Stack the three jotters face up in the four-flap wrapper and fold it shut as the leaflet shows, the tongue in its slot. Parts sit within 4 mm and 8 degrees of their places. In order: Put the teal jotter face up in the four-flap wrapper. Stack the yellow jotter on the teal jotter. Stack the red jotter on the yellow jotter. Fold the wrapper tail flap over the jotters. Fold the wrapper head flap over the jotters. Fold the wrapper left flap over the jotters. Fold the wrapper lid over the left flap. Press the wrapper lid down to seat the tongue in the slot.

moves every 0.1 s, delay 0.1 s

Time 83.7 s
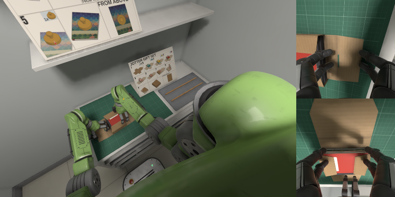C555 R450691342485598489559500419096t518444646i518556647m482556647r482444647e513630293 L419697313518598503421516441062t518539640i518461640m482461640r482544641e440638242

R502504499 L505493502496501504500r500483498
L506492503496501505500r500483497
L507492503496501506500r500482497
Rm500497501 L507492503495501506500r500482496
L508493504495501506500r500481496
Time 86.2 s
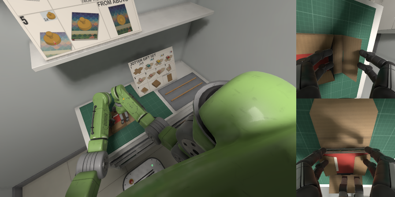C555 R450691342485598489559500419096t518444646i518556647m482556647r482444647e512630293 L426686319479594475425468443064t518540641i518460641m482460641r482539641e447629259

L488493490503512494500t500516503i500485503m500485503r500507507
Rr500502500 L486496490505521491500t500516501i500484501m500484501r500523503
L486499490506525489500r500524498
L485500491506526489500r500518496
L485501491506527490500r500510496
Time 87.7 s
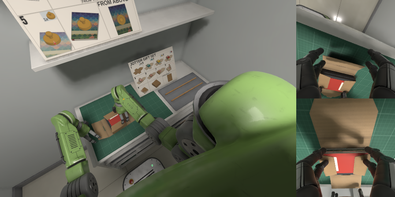C555 R450691341485598489559500419096t518444646i518556647m482556646r482444647e513630292 L405688307508599507424502565111t519564647i518436647m482436647r482564647e439633237

Rm500498501 L495502497502513500500
L498501498501507500500
R501502499
L500500499
Rr500502500
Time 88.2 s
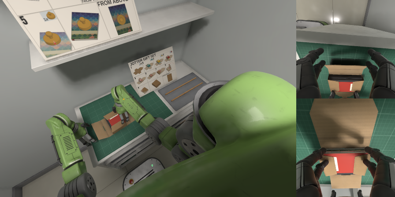C555 R450690341485598489559500419096t518444646i518556647m482555647r482444647e513630292 L403689306511599508441500581111t519564647i518436647m482436647r482564647e438633237

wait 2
Rm500499500
hold
L501503500
L501510500501500499500
L501512500
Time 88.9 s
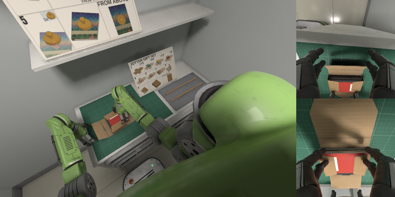C555 R450691341485598489559500419096t518444646i518556647m482555647r482444647e513630292 L403689306511599508441500580111t519564647i518436647m482436647r482564647e438633237

R502502499r500501500 L502508501501500499500
R502502498 L504503503501500499500
Rm500500501 L507500504501500499500
L509499505503500497500
L509497505505500494500
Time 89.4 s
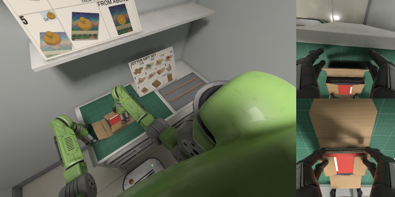C555 R451691341486598489559500419096t518444646i518556647m482555647r482444646e513630292 L405693308513599509441500581111t519564647i518436647m482436647r482564647e438634237

Rm500501500 L509496506506500492500
L510497507507500491500
L511498507506500492500
Rm500501500 L513498508504500494500
L514496509503500496500
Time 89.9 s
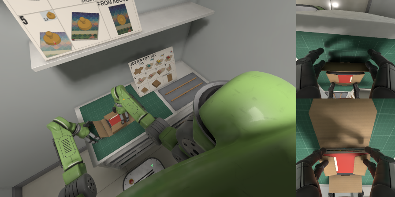C555 R451691341486598489559500419096t518444646i518556647m482556647r482444646e513630292 L410692312527594519441500581111t519564647i518436647m482436647r482564647e438635236

L514493510
L515491510
Rr500502501 L515489510
L516489510
L518492512
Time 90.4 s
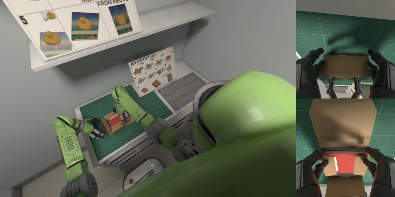C555 R451691341486598489559500419096t518444646i518556647m482556647r482444646e513630292 L418688317530593522441500581111t519564647i518436647m482436647r482564647e439635237

L518496512
L515499511
L513501509
L511503507
L508504505
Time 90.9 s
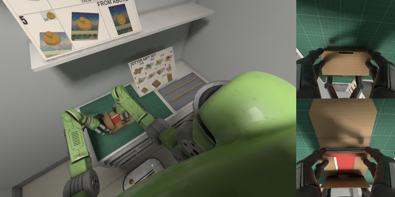C555 R451690341485598489559500419096t518444646i518556647m482556647r482444647e513630292 L426686323530593522441500581111t519564647i518436647m482436647r482564647e440635240

Rr500501500 L506505503
L505506503
L504506502
L504504502
L504504501r500499500
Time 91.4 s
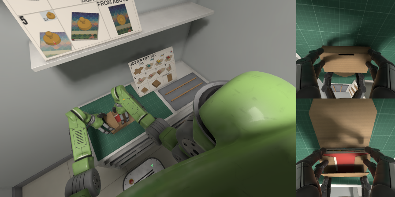C555 R451691341485598489559500419096t518444646i518556647m482556647r482444647e513630292 L429689326530593522441500581111t519564647i518436647m482436647r482564647e441635241

Rm500499500 L503503501
L501502500
L500502499
L500503498
R501502499 L499503498
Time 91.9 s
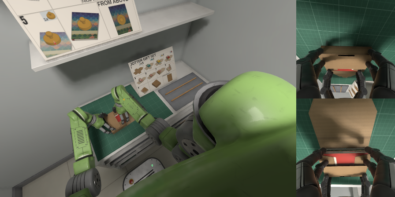C555 R451691341485598489559500419096t518444646i518556647m482556646r482444647e513630292 L430691326530593522441500581111t519564647i518436646m482436647r482564646e441635242

L499503499
R501500499 L500503499
R501496500r500502500 L500503499500500500500
R500494500
R500495500r500501500 Lm500502500
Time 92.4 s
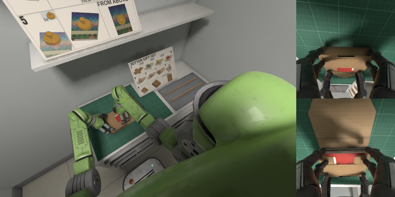C555 R451690341486598489559500419096t518444646i518556647m482555647r482444647e513630292 L430691326530593522441500581111t519564647i518436646m482435646r482564646e441635241

Rr500499500
Rm500501500
hold
Lm500503501
hold
R499500500
hold
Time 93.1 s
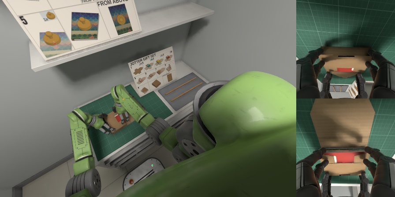C555 R451689341486598490559500420096t518444646i518556647m482556647r482444647e513629292 L430691326530593523441500581111t519564647i518436646m482435646r482564646e441636241

Lm500504502r500500501
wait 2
R506491502500503499500t500503500i500498500m500497500r500503500 Lr500501500
R511484505501509498500t500509500i500492500m500492500r500508500 Lm500504501
R517488506501520495500t500512500i500489500m500488500r500512499
R521495507501531493500t500509499i500488497m500488496r500512496
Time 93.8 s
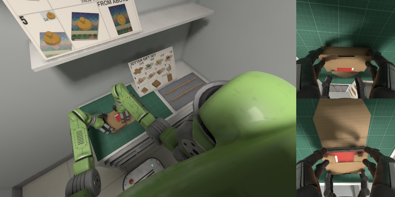C555 R453686342486599491554500416090t518448646i518553647m482553647r482447647e514629291 L430691326531593523441500581111t519564647i518436646m482435647r482564647e441636241

R522498507501535492500t500505498i500490493m500491495r500506499
R522499507501536492500t500504497i500494495m500495495r500505495 Lm500504501
R523501507500537493500t500503496i500499498m500499498r500502497
R524503507498537495500t500502502i500493498m500493497r500509495
R524507507496537496500t500500499i500500499m500500499r500500499
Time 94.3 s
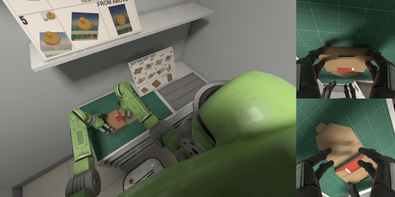C555 R465684346496600498492498400064t518459643i518539641m482539641r482461642e517630289 L430691326531593523441500581111t519564647i518436646m482436647r482564647e441636241

R524510506495536498500t500504499i500496500m500496500r500503500
R524511506494536499500t500510497i500491499m500491499r500509499 Lm500505500
R523511506494534500500t500501499i500500499m500500499r500500499
R518508505496526500500t500497498i500505500m500505500r500495500
R512505502497517500500
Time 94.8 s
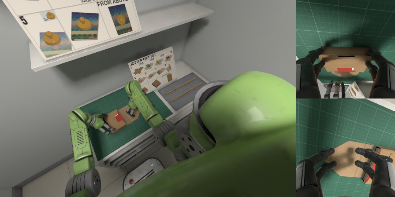C555 R478689350495599490431490428050t518466642i518532640m482532640r482468640e522633291 L429691326530593523441500581111t519564647i518436646m482436646r482564647e441636241

R506502501498509500500 Lr500501499
Ri500502500
Lm500504502
R500500499 L500503499
hold
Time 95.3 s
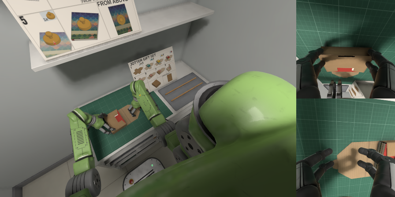C555 R481691351493599488420488441062t518461640i518539640m482539640r482461640e523634291 L430691326531593522441500581111t519564647i518436646m482436646r482564646e441636241

R500500499 Lr500500501
hold
hold
R499504499
R498509499
R497511498
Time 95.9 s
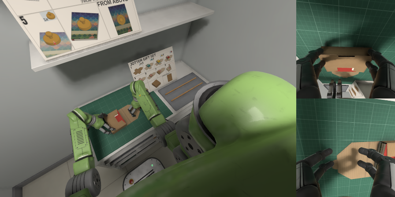C555 R481692350493599488420488441062t518461640i518539640m482539640r482461640e523634291 L429691326531593522441500581111t519564647i518436646m482436647r482564647e441635242

R497511498
R498510499
R498508499
R498505497
R497502497
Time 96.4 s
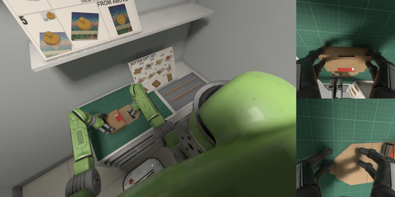C555 R480697350494599488420488441062t518461640i518539640m482539640r482461640e522636291 L429691326531593522441500581111t519564647i518436646m482436647r482564647e441636241

R497502496
R496502496
R496502496r500502501
R497501496r500503501
R498501496500500500500r500504501 Lm500503501
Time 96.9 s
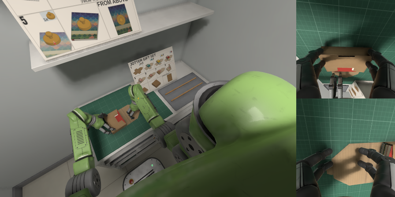C555 R478698349494599489420489441062t518461640i518539640m482539640r482459640e522636290 L429691326531593522441500581111t519564647i518436646m482436647r482564647e441635242

R499501497500500499500
R499500497501500498500r500506500
R499498497501500497500r500507500
R499496497503500496500r500508499
R498494497504500494500r500509499
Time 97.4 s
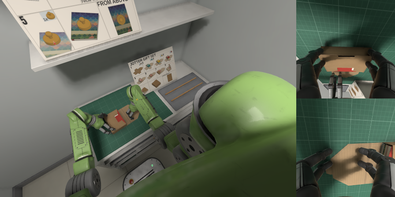C555 R478697348497600491420492441062t518461640i518539640m482539640r482457641e522636289 L429691326531593522441500581111t519564647i518436646m482436647r482564647e441635241

R497494497504500493500
R497494497504499493500r500510499
R497495497505499494500r500510498
R496495497505500494500r500511498
R496494496505500493500r500512498
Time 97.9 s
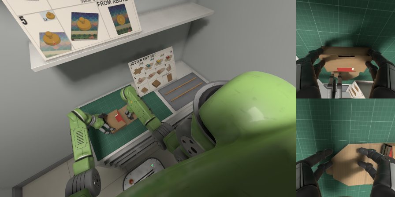C555 R477695348509600500420507441062t518461640i518539640m482539640r482458641e520635288 L429691326531593522441500581111t519564647i518436646m482436647r482564647e441635241

R496494496505499493500
R496495496504499494500r500513498
R495495496504500494500r500513497 Lr500499499
R495495496505500493500r500514497
R495495495505499493500r500515497
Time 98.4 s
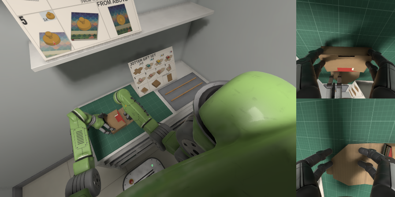C555 R476692347521597509421522443062t518461640i518539640m482539640r482458640e517634287 L429691326531593522441500581111t519564647i518436646m482436647r482564646e441635241

R495495495504499493500
R495496495504500494500r500515497 Lr500499501
R495496495505500494500
R495496495505499493500r500516497
R495496495504499493500r500516497 Lr500499501
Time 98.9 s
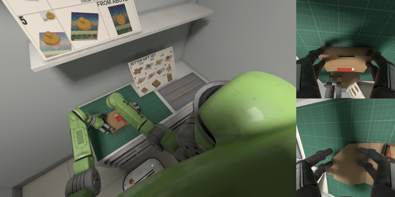C555 R475689346533593518425538446062t518461640i518539640m482539640r482459640e514633286 L429691326531593522441500581111t519564647i518436646m482436647r482564646e441635241

R494497495504500494500r500516497 Lr500499501
R494497495504500494500r500516497 Lm500503500
R495498495503499495500r500517497 Lr500499501
R496499496
R498500497500499499500r500518497 Lm500503501
